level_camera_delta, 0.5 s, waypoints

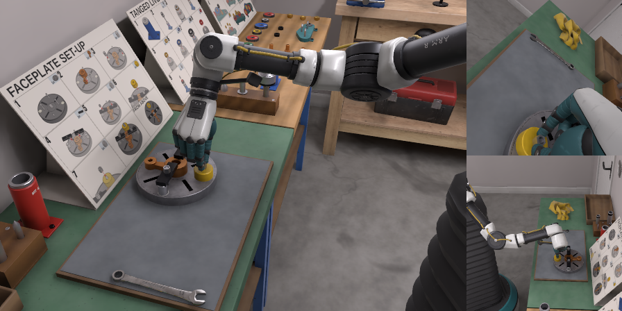R -66 556 748, 0 100 1, -32 1 -95, 0, tips 15 36 124, 16 59 126, 6 43 72, -10 40 64, -21 39 58. Base. Camera 633, 0 58 81, 100 0 0

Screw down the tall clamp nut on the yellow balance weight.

R501500500500598501499t502512496i503484494m501500494r500500496l501501496 B500500500
